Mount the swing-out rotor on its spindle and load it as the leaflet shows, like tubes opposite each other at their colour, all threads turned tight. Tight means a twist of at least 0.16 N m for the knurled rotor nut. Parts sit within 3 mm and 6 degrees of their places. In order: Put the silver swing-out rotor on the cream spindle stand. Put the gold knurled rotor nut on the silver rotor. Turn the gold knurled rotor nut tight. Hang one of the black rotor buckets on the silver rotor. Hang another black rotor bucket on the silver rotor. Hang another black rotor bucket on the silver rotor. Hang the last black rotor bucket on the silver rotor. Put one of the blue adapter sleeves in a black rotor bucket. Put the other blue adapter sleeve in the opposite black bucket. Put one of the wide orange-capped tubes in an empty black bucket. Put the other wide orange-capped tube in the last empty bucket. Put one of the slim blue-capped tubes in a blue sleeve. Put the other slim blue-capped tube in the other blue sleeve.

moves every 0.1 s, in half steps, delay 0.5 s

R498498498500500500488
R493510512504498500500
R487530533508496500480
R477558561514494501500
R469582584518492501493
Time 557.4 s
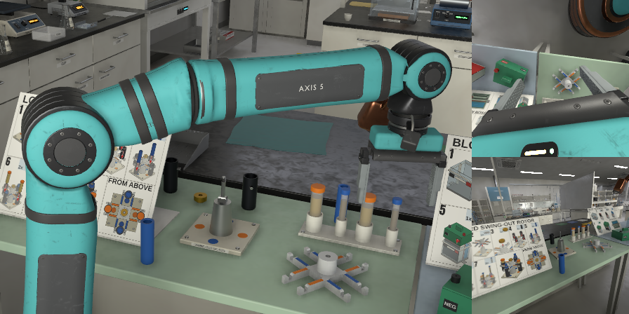C522 R577619507500600500400500496110

R465596600522490502500
R463604605526490502493
R462606608526490503500
R461606610526490503494
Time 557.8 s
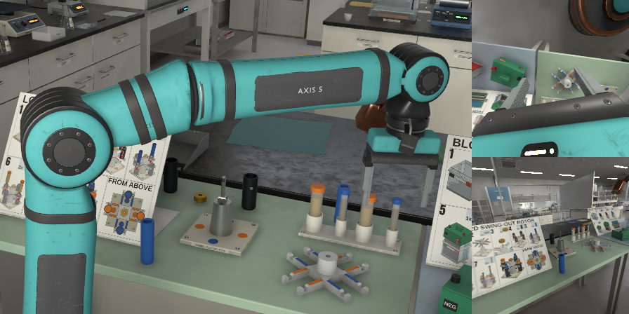C522 R576621509500600501400500495090

R462606609526490502500
R462606607526488503495
R462604602526490503500
R465602598524490504497
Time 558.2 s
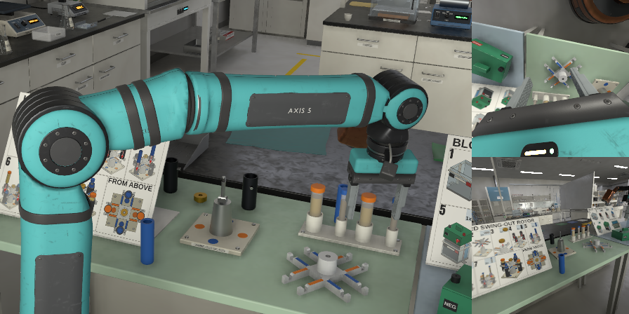C522 R572635524499599511401500490076

R467594585522490504500
R474586570520492504500
R481564547
R489538526
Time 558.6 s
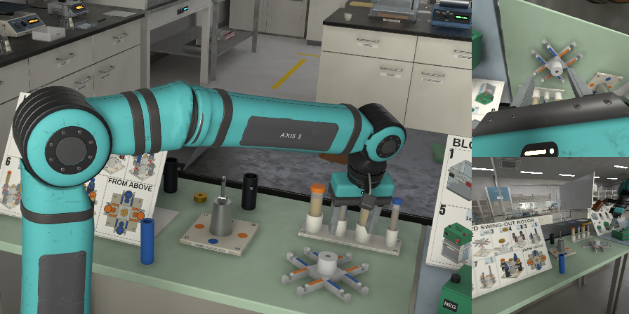C522 R566654543496597525401500483065

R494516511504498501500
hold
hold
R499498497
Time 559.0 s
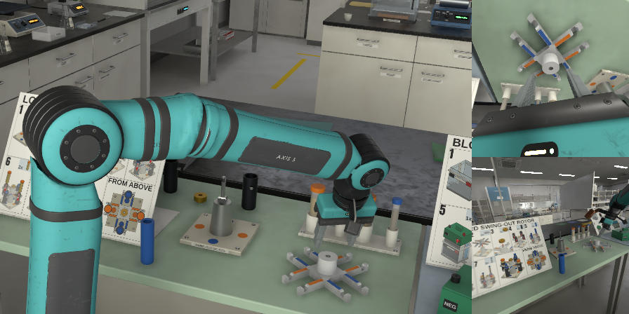C522 R561667555493594534402500479062

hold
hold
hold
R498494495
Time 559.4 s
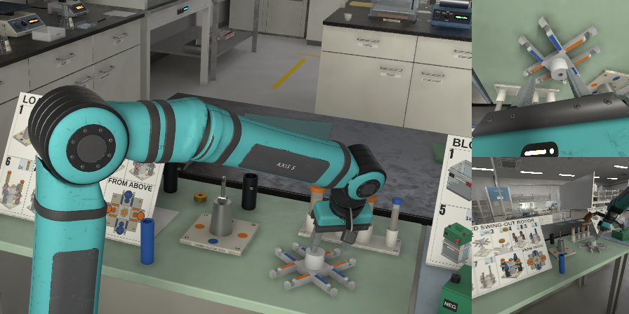C522 R560672558491592538402500478062

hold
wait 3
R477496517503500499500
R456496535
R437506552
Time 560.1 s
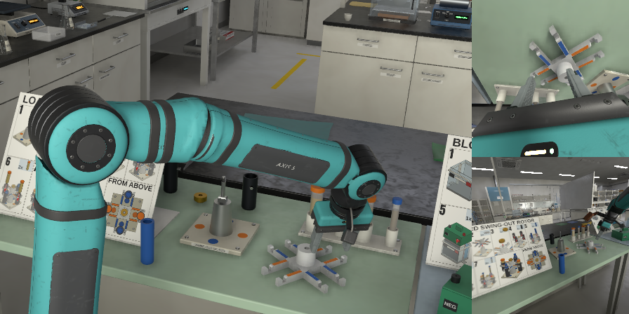C522 R560672558491592538403500478062

R434520555
R451536542
R470546523
R487550508
R494546500
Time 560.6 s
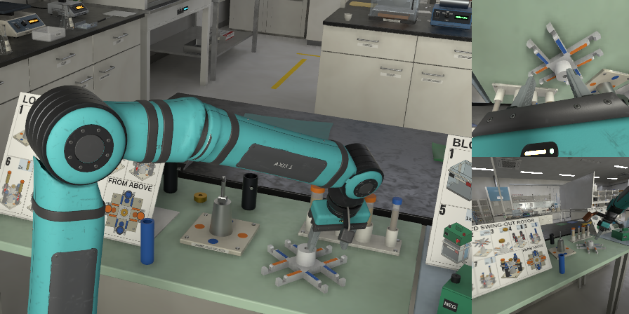C522 R559672559491592538403500478062

R496532499
hold
R499504497
R499500497500500500469
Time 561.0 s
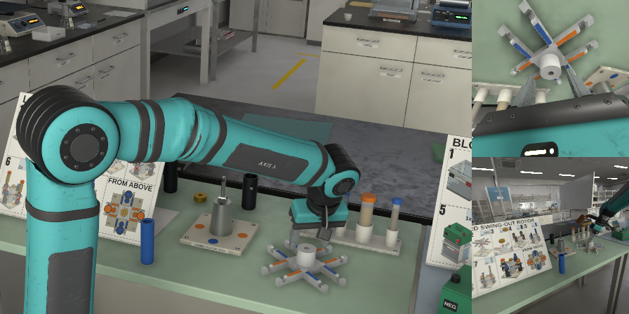C522 R550677567492592538403500478062

hold
hold
hold
hold
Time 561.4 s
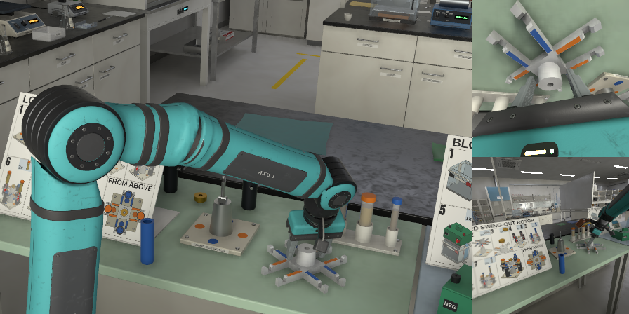C522 R549683568491592538403500478062

hold
R498474499500504500490
R495446502500510500500
R483410511501520498500
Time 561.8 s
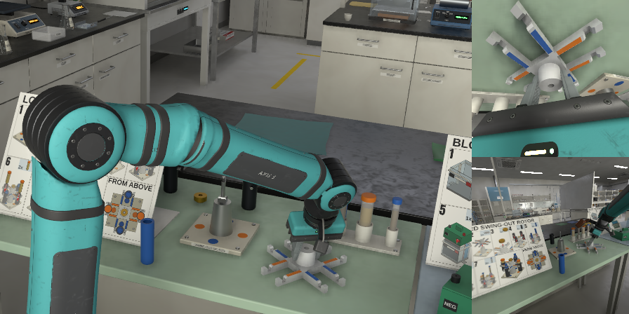C522 R549683568491592538403500478039

R468384519503532499500
R449376530503538499500
R433378542502542501500
R422388552500544500500
R413398556502544500500
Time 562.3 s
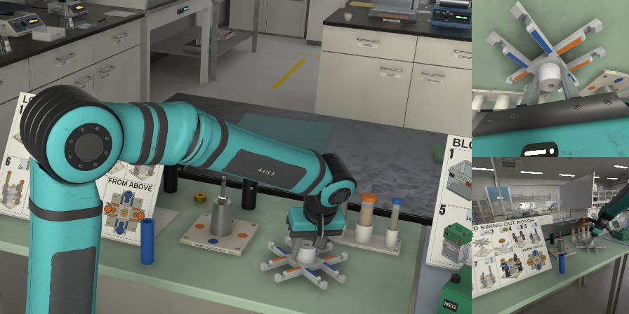C522 R549680568492592538402500481039

R407404561502542498500
R403410560502542498500
R400414562502542500500
R400420564502542500500
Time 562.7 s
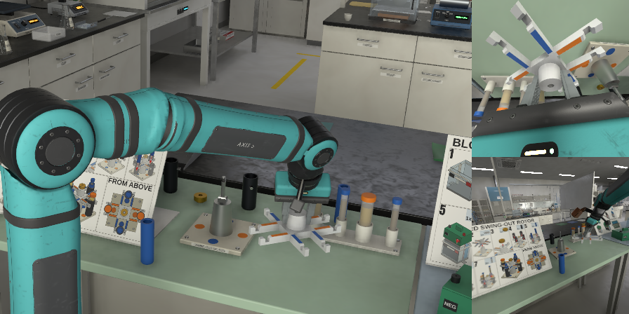C522 R543664572499592539400500498039

R398430562502542500500
R401440560502544500500
R409464554502544499500
R421488548502542499500
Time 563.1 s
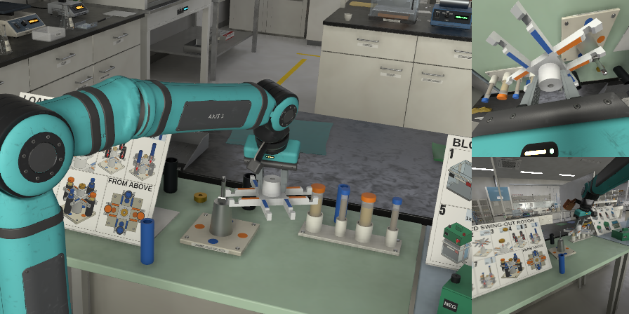C522 R527648583510592538403501524039

R443518534503536501500
R462538523503528501500
R478534510501518502500
R489520502
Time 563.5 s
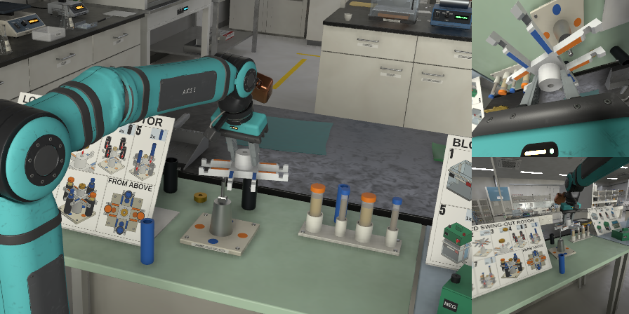C522 R512638593519592535411501546039

R494506499500504500500
hold
hold
hold
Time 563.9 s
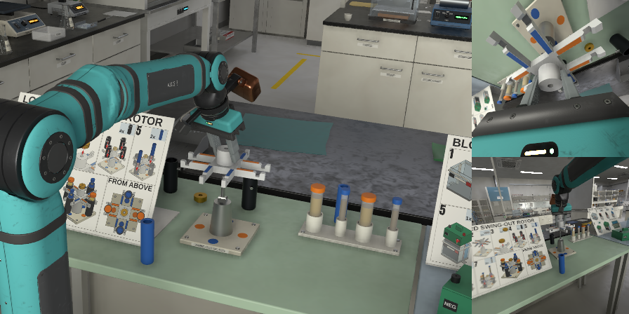C522 R503641598525592531422500563039

R502504499
R503514498
R503528498
R501540497
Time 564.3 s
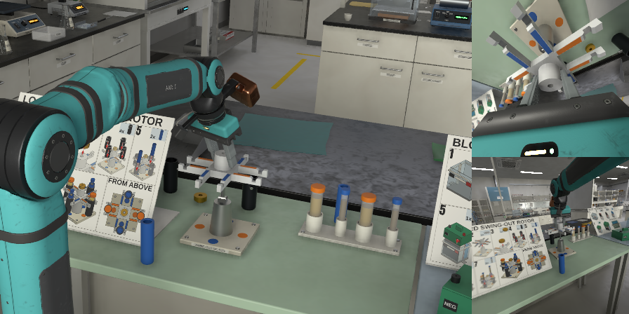C522 R503643599526592530424500565039

R501550497
R499554498
R499554498
R498550497
R498540497
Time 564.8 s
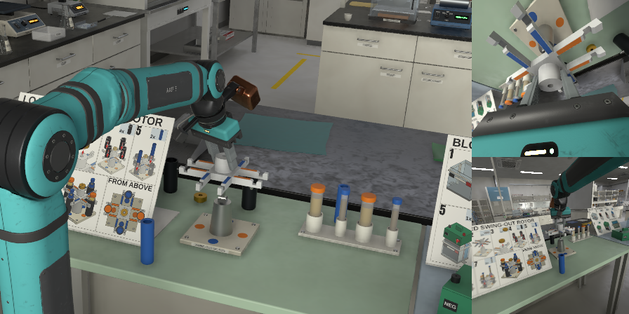C522 R503645599526592530424500565039

R498530497
hold
R499506498
hold
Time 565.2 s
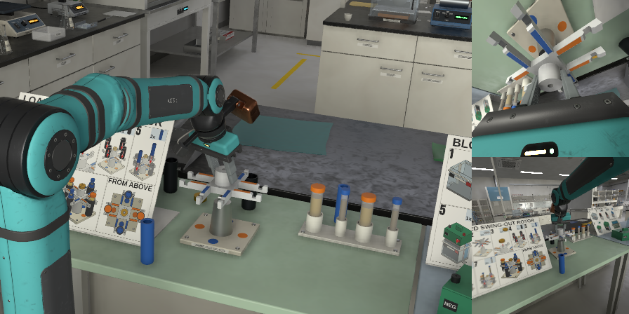C522 R503654599526592530424500565039

hold
hold
hold
R499498498500500500517
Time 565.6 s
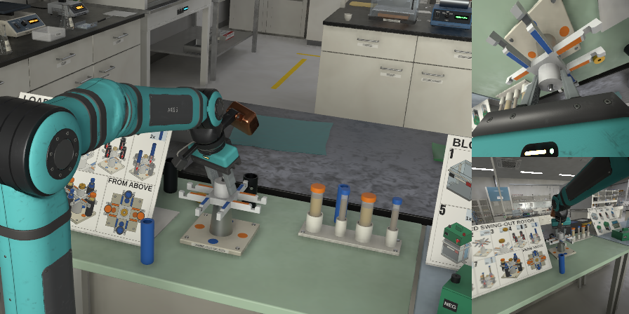C522 R503660599526592530424500565039

hold
hold
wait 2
R499494498
R499482498
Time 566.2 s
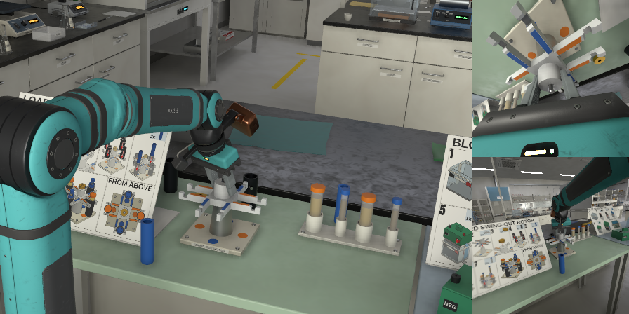C522 R503661599526592530424500565039

R499460498
R500448512495500503500
R506446534488500510500
R510464570480500518500
R516486603474500522500
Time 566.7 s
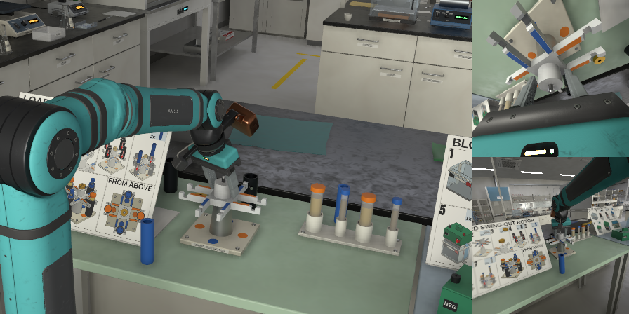C522 R503661599526592530424500565056

R510504624469498526500
R494516634468498527500
R469520634468500528500
R442524626468500527500
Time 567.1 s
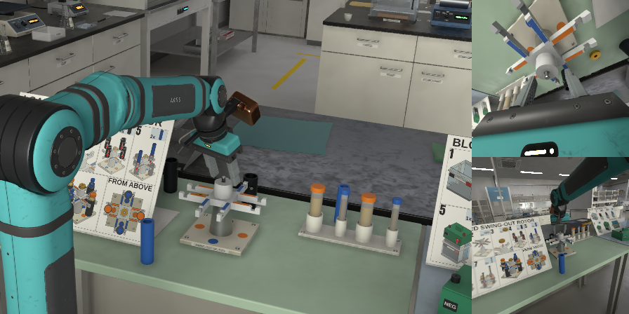C522 R504654602523593527424500565056

R423536610468500527500
R419556594467500526500
R428578570471500524500
R446596547474500522500
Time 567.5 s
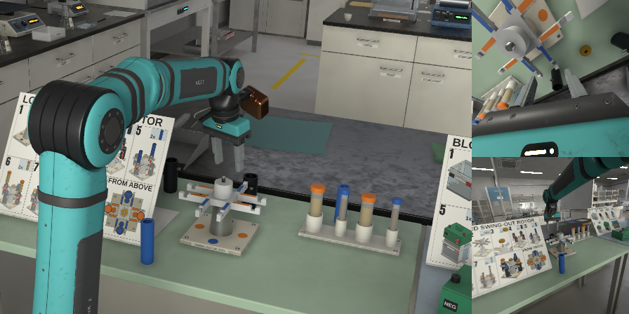C522 R505654621510599511423500564056

R462602526479500519500
R478598512482500516500
R487576504488500511500
R494546500
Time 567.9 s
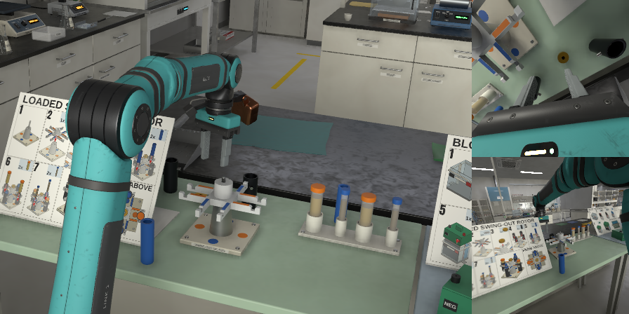C522 R494661638496600494423501564056

hold
hold
R499500499
hold
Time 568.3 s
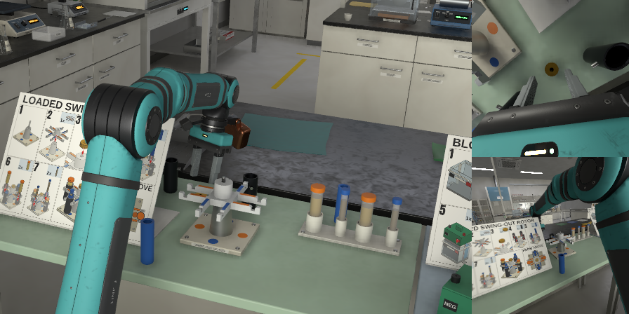C522 R488676643486597482423501564056

hold
hold
R496512496
R494528491500500503500
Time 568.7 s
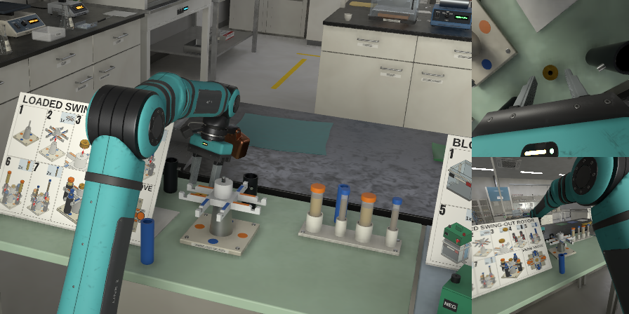C522 R488680643484597480423501564056

R494540491
R494540491
R496528493
hold
R499504499
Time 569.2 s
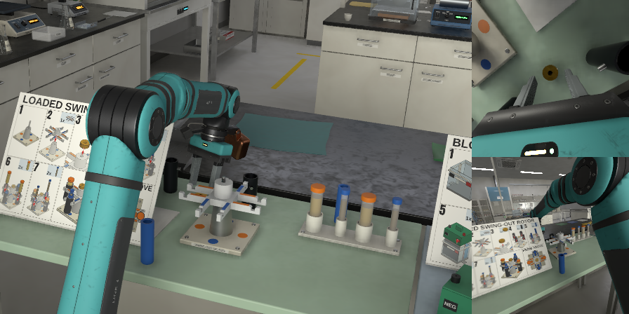C522 R488682643484597480423500564056

R499500499501500499473
hold
hold
R499498499500500500500
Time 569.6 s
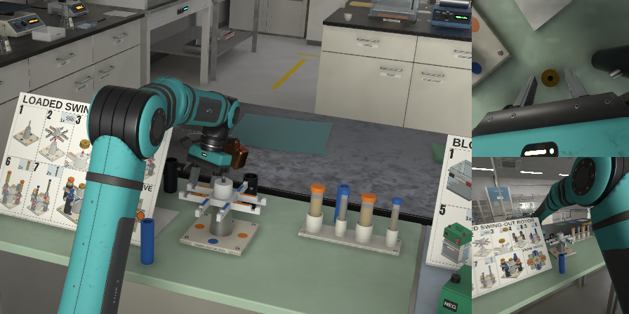C522 R487688642483596480423500564056

hold
R499498499500500500495
hold
hold
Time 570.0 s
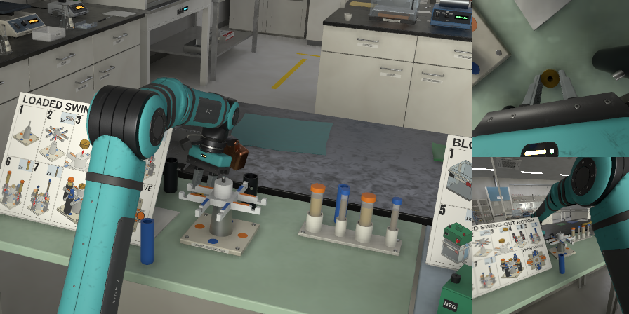C522 R487688642483597480423500564033

R497472497
R500442494500498500500
R503404486500496500500
R507380473500492500500
R514372451500490500500
R520374431500488500500
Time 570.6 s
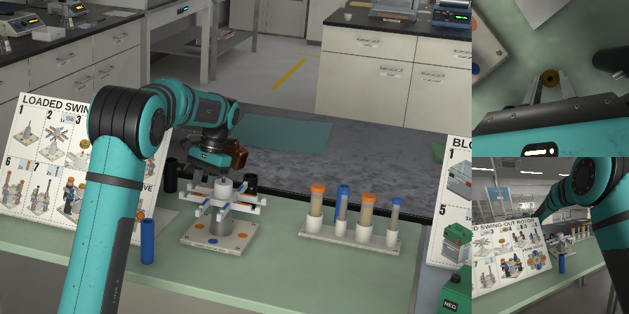C522 R487688642483597480423500564033

R528388409500488500500
R532402394500490500500
R538420381497490500500
R538432374497490500500
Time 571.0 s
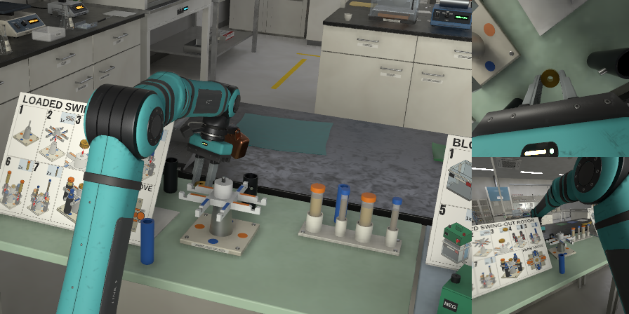C522 R488680641483597480422500563033

R540444372499490498500
R539454375500490500500
R533470389500490500500
R527484410
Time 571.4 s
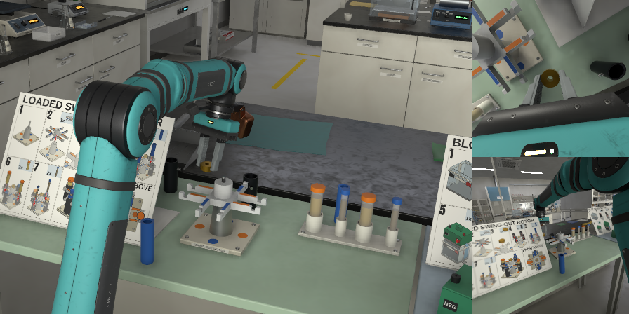C522 R492659629484597480418499558033

R518496440499494498500
hold
hold
hold
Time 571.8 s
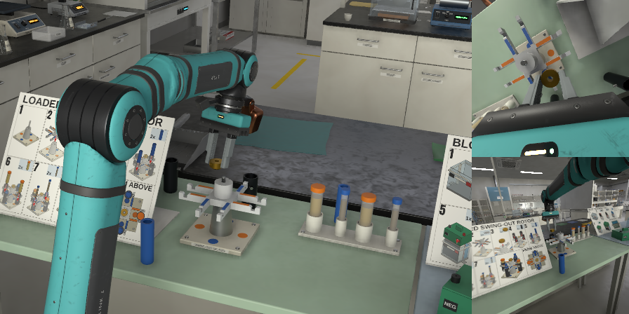C522 R498650609486597478415499553033

hold
R498502497
R499508496
R499512496
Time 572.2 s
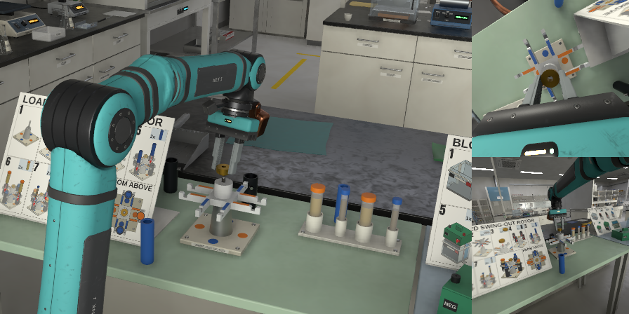C522 R502649598486597478414500550033

R501514497
R499510498
hold
hold
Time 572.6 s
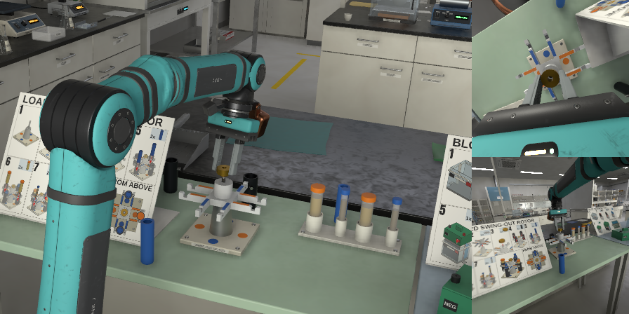C522 R502649598487597477413500550033

hold
R498496497500500500510
R498496497502500499500
R499498498512500492500
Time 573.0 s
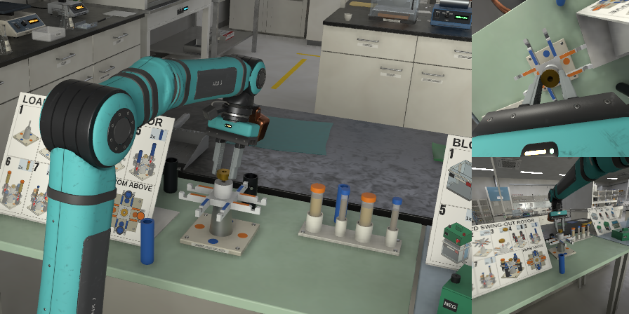C522 R502651597487597478413500550033

R497500499524500486500
R497500499535500481500
R497500499539496479500
R500498500531478485500
R500498500520458490500
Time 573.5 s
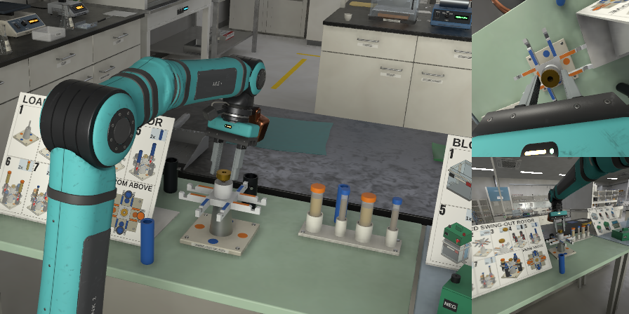C522 R502652597487597478413500550043

R500498500509454495500
R497498499504470498483
R497498499502522499500
R497498499500576500500
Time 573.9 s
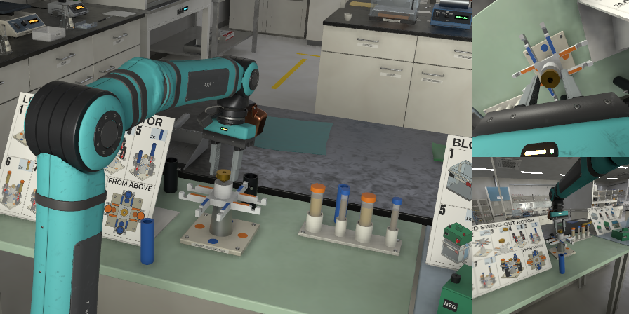C522 R502652598495600492413500550043

R497498499500618500500
R497498499500640500500
R499498498500646500493
R499498499500650500500
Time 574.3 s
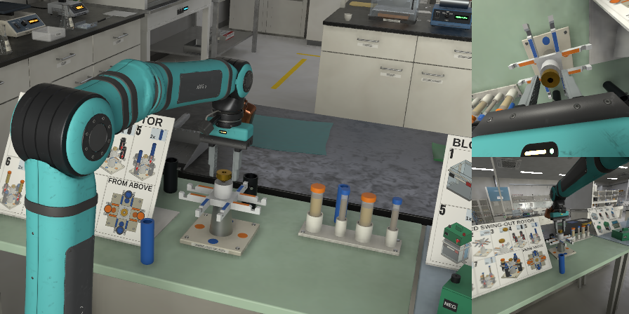C522 R502652598500600499406500533043

R498498499500650500500
R498498499500650500500
R498498498500648500500
R498498498500648500504
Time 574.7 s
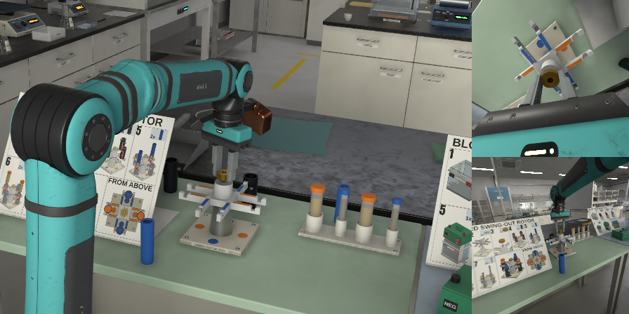C522 R502652598500600500424500565033

R498498499500648500500
R497498499500648500500
R497498500500650500500
R498498499500644500500
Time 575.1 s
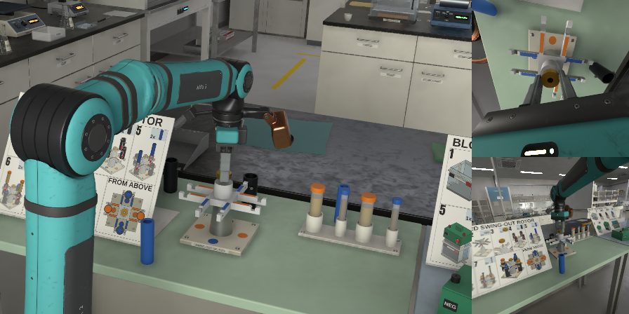C522 R502652598500600500495500600032

R498498499500612500500
R498498499500566500511
R498498500500494500500
R498496498500430500500
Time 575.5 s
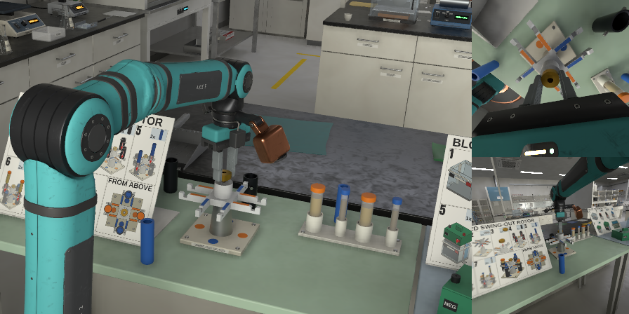C522 R502652598500600500576500565033

R498496498500386500500
R498496498500366500500
R499496497500360500500
R499498497500358500500
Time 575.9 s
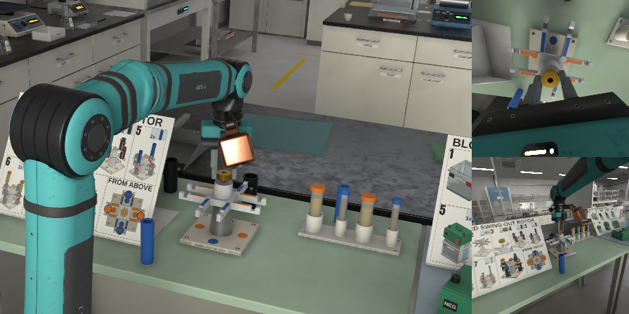C522 R502652598500600500600500506043

R497498497501356498500
R498498497502356499500
R496496497502356499500
R498496499500358500500
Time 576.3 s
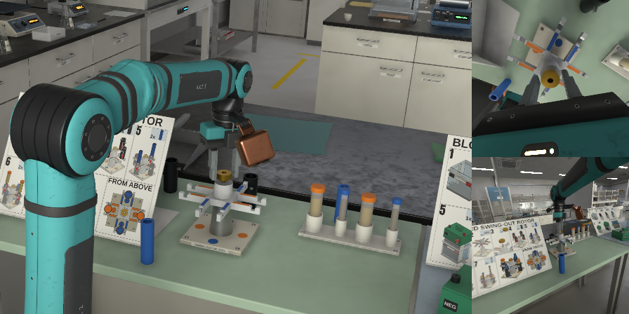C522 R502652598500600500587500550044

R498496498500358500500
R498498498500358500500
R499498497502358501500
R499498497502356501500
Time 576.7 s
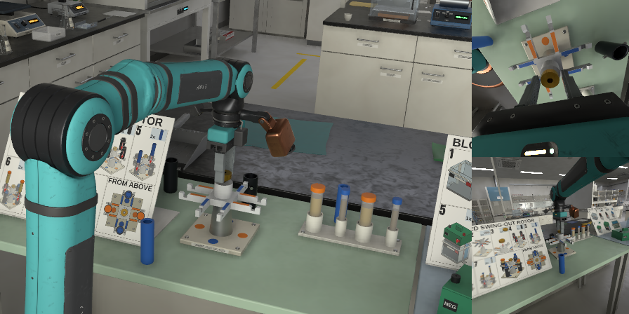C522 R502652598500600500536500593044

R500496497502356501500
R499496498500356500500
R499496498500358500500
R498498499500364500500
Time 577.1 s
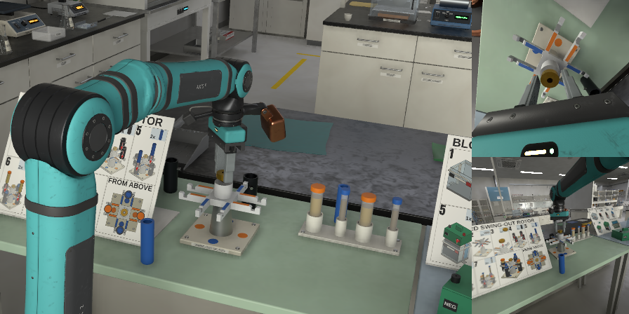C522 R502652598500600499452500588044

R498498498500394502500
R498498498500438502483
R499498498500508500500
R499498497500570500500
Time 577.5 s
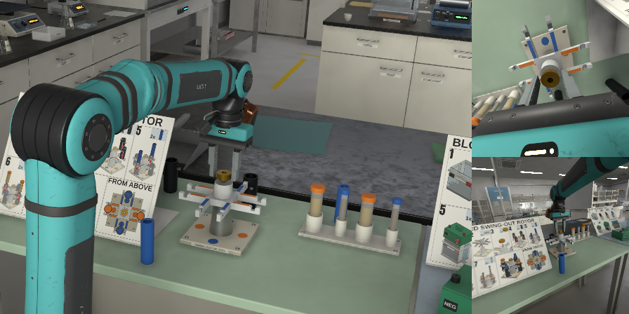C522 R502652598500600500404500529044

R499498497500614500500
R498498498500634500492
R498498498500640500500
R498498498500642500500
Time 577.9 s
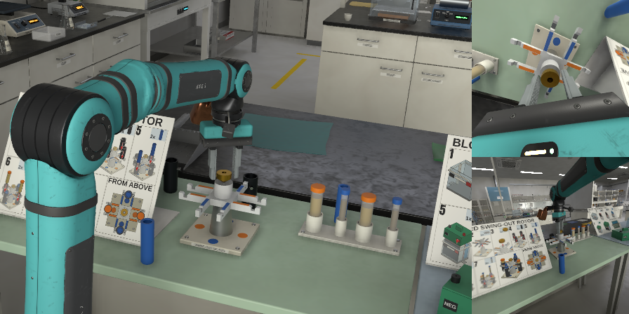C522 R502652598500600499404500471043

R497498497500642500500
R496498498500642500500
R497498497500642500500
R497498498500642500500
